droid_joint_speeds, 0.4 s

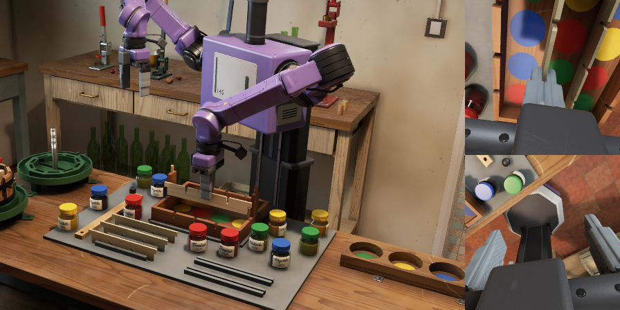R joints 148 40 54 117 101 96 -150, 400 -142 305, 0 0 -100, 0 -100 0, 94. L joints 134 50 32 125 -59 -68 11, 408 227 101, 0 0 -100, -91 -41 0, 3. Torso joints 744. Base. Camera 1350 1353 789, -63 -69 -36, -75 66 6

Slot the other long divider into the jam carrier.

[0.00, 0.00, 0.00, 0.00, 0.00, 0.00, 0.00, 0.00, -0.01, 0.00, 0.01, 0.00, 0.00, -0.01, 0.01, 1.00, 0.001, 0.000, 0.000, 0.000]
